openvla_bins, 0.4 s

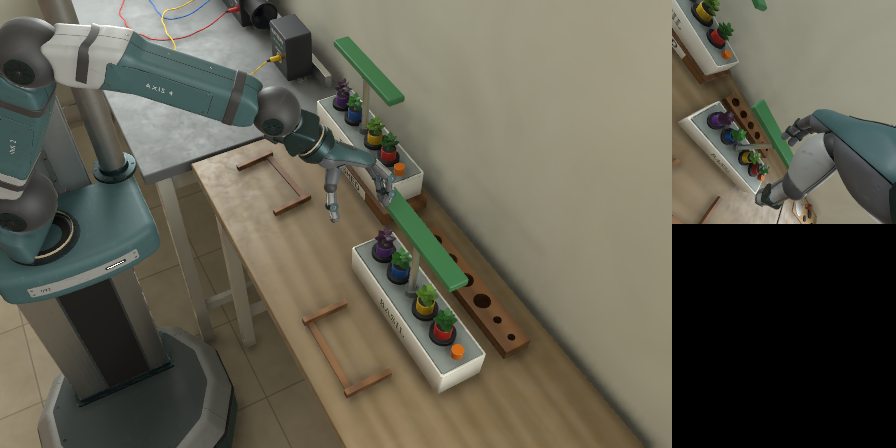R 40 -32 1128, 18 88 44, 89 -33 30, 80, tips 15 0 124, 21 94 126, 4 94 125. Base. Camera 1154, 0 -65 -76

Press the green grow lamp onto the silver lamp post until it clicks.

done
